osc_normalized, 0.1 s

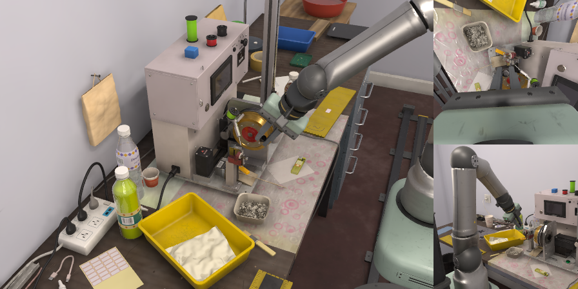R 468 98 220, 51 -2 -86, 86 4 51, 14. Camera 156 1010 923, 35 -72 -60, -90 -43 -2

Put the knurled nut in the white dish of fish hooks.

[-0.051, 0.064, -0.058, 0.105, -0.001, -0.189, 1.00]
